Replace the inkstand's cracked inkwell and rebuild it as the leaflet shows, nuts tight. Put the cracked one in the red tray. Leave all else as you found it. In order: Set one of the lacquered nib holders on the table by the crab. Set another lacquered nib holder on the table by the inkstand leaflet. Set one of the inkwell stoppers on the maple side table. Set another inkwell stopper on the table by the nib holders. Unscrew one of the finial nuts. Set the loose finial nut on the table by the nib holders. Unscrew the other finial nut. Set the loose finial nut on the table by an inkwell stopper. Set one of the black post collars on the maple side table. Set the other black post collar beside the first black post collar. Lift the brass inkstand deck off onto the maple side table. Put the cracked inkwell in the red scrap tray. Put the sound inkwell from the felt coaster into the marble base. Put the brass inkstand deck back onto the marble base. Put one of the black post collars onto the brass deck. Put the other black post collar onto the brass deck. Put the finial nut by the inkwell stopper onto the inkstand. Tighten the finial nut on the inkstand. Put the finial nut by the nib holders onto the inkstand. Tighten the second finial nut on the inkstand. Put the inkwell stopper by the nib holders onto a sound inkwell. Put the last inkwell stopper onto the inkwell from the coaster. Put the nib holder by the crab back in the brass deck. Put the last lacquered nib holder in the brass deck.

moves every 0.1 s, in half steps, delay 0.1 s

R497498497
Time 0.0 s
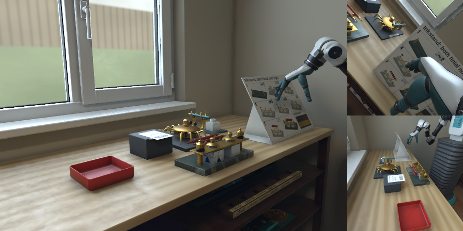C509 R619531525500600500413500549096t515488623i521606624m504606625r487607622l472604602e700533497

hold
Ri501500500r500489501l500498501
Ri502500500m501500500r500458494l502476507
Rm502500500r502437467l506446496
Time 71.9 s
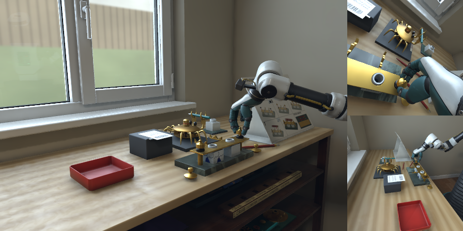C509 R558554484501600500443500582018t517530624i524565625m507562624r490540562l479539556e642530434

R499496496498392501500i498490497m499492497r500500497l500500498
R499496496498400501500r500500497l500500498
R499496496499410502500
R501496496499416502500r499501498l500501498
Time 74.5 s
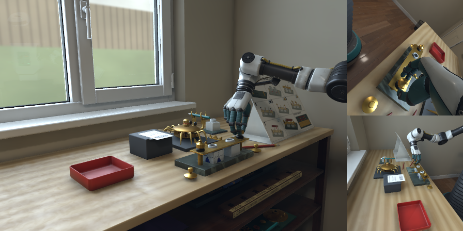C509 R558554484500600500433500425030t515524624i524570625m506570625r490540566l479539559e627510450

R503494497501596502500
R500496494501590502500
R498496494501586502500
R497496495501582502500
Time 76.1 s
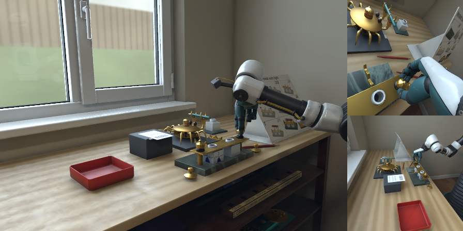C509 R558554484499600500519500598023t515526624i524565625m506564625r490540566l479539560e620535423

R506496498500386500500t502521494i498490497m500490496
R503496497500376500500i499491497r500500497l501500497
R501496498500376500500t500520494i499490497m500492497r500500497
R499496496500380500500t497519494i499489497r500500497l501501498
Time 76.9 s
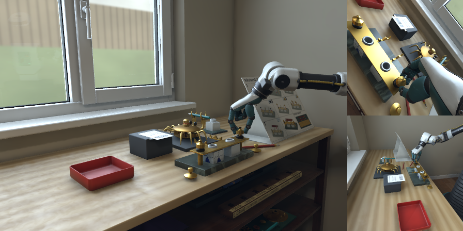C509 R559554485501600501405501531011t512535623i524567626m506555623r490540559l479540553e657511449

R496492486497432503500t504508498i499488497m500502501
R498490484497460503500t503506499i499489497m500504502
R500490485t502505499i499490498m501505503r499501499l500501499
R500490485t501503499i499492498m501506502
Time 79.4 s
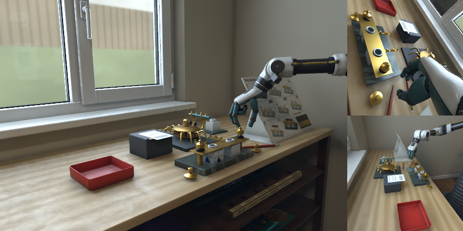C509 R564550498500600500401500512030t515524624i524569625m506569625r490541565l478540559e659494458

R493486481500540500500
R492488484500540500500
R494490483500542500500
R492490486501542502500
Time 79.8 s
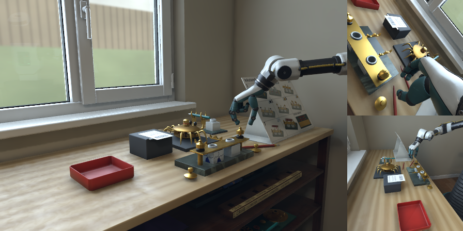C509 R563548495500600500407500538031t515524624i524569625m506570625r490541565l478540559e661493457

R494490483500542500500
R494490483500540500500
R494490483500540500500
R492490484500540500500
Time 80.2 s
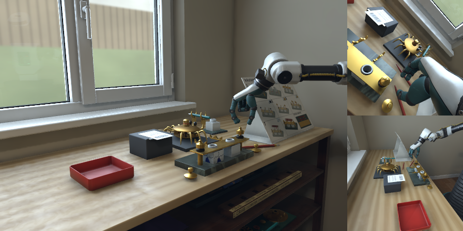C509 R562547492499600500422500562031t515524624i524569625m506570625r490541565l478540559e659503453

R492492484500540500500
R491492482500540500500
R493492481501540498500
R493494481501540498500
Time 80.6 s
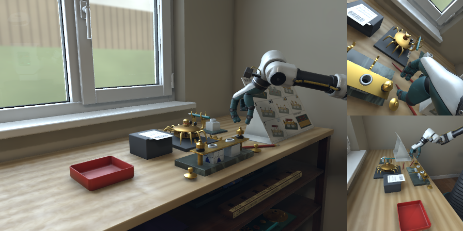C509 R560546490499600500442499581031t515524624i524569625m506570625r490541565l478540559e650517446

R494496483499540498500
R492498484500540500500
R492500484500540500500
R494504485499540498500
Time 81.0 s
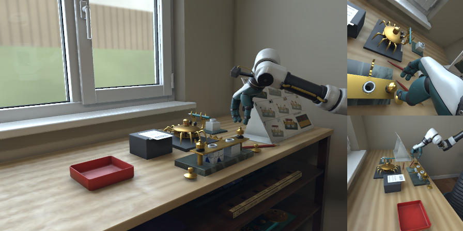C509 R559545487499600500467500594031t515524624i524569625m506570625r490541565l478540559e637528436

R496508486499542498500
R497512490502536499500
R498518494502530499500
R499528498502518499500
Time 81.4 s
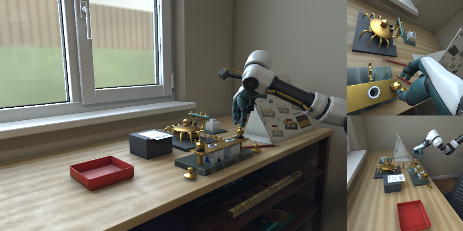C509 R558547484499600500494500600031t515524624i524569625m506570625r490541565l478540559e625533427

R501536498500508500500
R501530498500502500500
R501514498
hold
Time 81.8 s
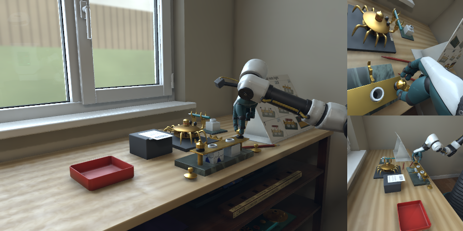C509 R558554484500600500502500600031t515524624i524569625m506570625r490541565l478540559e624535424

Rt500502500i500497500m500498500
Rt500505500i500495500m500496500
Ri500495500m500496500
Rt500501500i500496500m500496500
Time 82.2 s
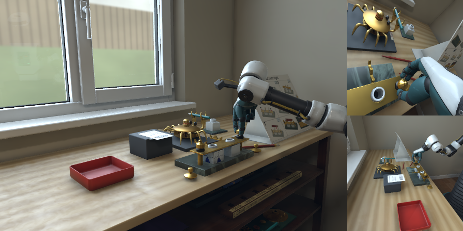C509 R557554484500600500502500600026t515526624i524567625m506568625r490541565l478540559e624535424

Rt500501500i499499500m501500500
Rt500507498i499497499m500499499r500500499l501500499
Rt501514496i499495498m500496498r500500497l500500497
Rt501512497l501500497
Rt501512497r500500497
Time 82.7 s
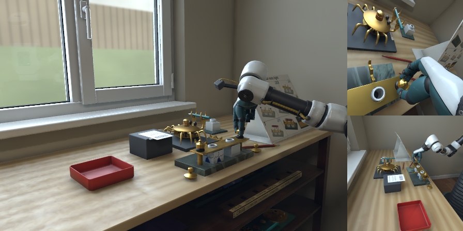C509 R557554484500600500502500600020t515528624i523562625m506564624r490541564l479540558e624535424

R502494499500472500500t501513496i499494498m500496499r500500497l501501498
R502494499500434500500t501516496i499493498l500500498
R502494501502404499500t501518495i499492498m500495498r500500497l500500498
R504494501502396499500t499519494m500495498l500500498
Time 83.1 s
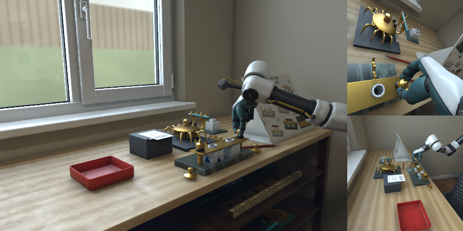C509 R557554484500600500483500598019t517528624i523562625m506563624r490540561l479540555e630534427

R502494499500394500500r500501497l500501498
R499496498500394500500t496519494i499492497l500501498
R499496498501400502500t493518494i498490497
R502494499501404502500r499501499l500501499
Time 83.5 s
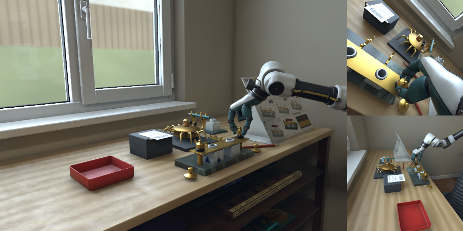C509 R557554484501600500423500564017t522530624i524562625m506562623r491541557l479541552e651521442

R502494499499412502500t491517494l500501499
R500496500498416501500
R501496504500420500500t491515495m500494498r500501499
R501494502500420500500
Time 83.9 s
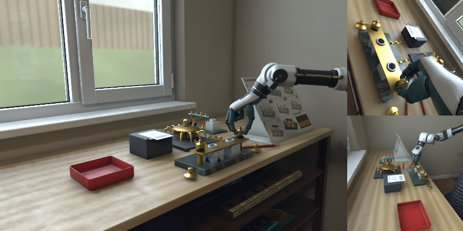C509 R558554484500600500400500509017t520531623i523563625m506563624r490542556l478542551e656507452

R499494498501438502500
R500492494499466502500t499514495i499486495m500496498
R502490491t504516495i499483494m500495498
R504488493
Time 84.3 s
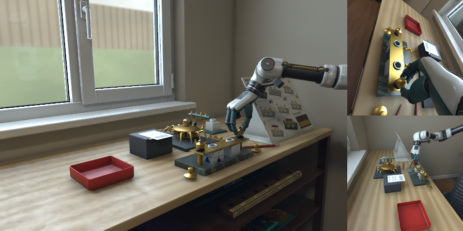C509 R557554485500600500405500469014t510533623i523565626m506560623r490543556l478542551e648507453

R502488493
R502488493t506516496
R502490493
Rt509514496i496486495m500497499
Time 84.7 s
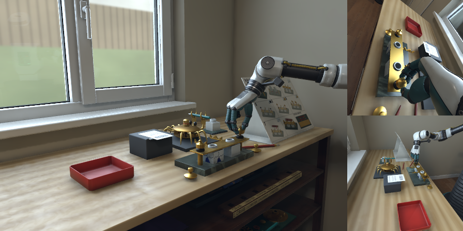C509 R557553485499600500405499468013t508533623i525563625m506559623r490543556l478542551e648507454

Rt510511497i497490497m500498500
Rt510506499i497492498m500500501
R503500495t510505499i498492498m500501501
R503502495t505504499i499494498
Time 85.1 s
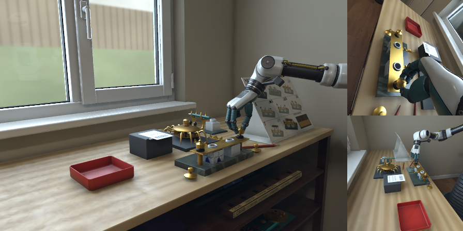C509 R557553485499600500405499468014t511532623i524564626m506559624r490543556l478542551e648507454

Rt499502499i500498499
Rt497500500i501501500m500501500
Rt498498500i500503500m500503500
Rt500495500i500505500m500505500
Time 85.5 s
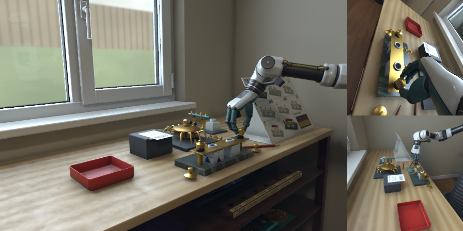C509 R557553484499600500405499468017t511531624i524565626m506560624r490543556l478542551e648507453

Rt502494500m500507500r500497503l500499501
Rt503496501i500501500m500506501r500498506l501498505
Rt503499501r500499505l500498504
R501496496502504499500r500500503l501499505
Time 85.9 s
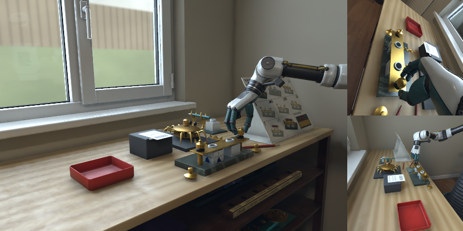C509 R558554484499600500405499468028t512525624i524570626m506567624r490540559l478541553e648507453

R499498496502518499500t502500500r500500502l500499504
R499498496500532500500r500500502l501499504
R499498496500548500500r500500502l500500502
R499496498500558500500r500500502
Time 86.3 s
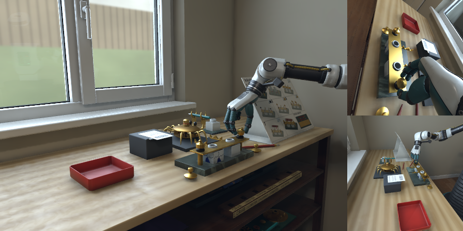C509 R557554484500600500402500479029t515525624i524569626m506569625r490540563l479539559e651507453

R501496496500564500500r500500502
R501496498500568500500r500500502
R499498496501574502500
R499498496501570502500
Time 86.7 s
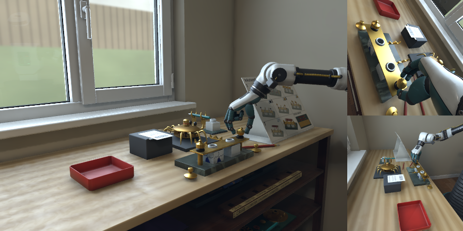C509 R557554484500600500402500521029t515525624i524569626m506569625r490540565l478539559e656508451

R499498496500548500500
hold
R500496500
Rt500505500i499494500m500496500
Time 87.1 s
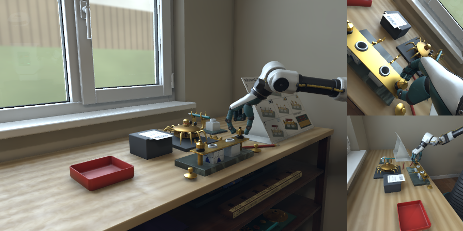C509 R557554484500600500415500552029t515525624i524569626m506569625r490540566l478539559e654516446

hold
Rt500505500i500495500m500496500
Rt500503499i500499499m500501500
Rt501507498i500497499m500499499r500500499l501500499
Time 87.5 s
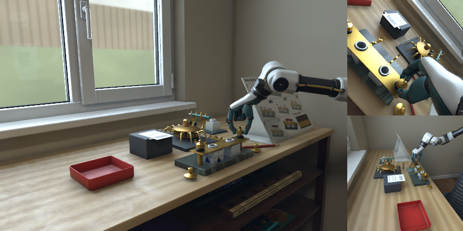C509 R557554484500600500414500552022t515527625i524564626m506565625r490540566l478539559e654516446

Rt501511497i499495498m500497499r500500497l501500497
R499496498501492502500t501512497m500496499
R499496498500464500500i499494498m500497499r500500497l501500497
R499496498500438500500r500500497
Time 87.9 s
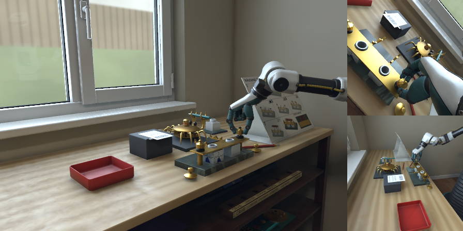C509 R557554484500600500414500550020t514529624i524563625m506563624r490540564l479539557e655515446

R499496498500428500500t502511497r500500497l500500498
R499496498500428500500r500500497l500500498
R498496499500432500500r500500497l500500498
R498496499501438502500
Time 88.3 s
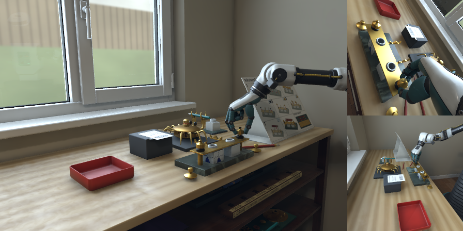C509 R557554484500600500400500508019t514529624i524564625m506563624r490540560l479539554e655507452

R499494496501460502500r500501498l500501498
R499492498
R499490498
R499490498t502511497r499501499l500501499
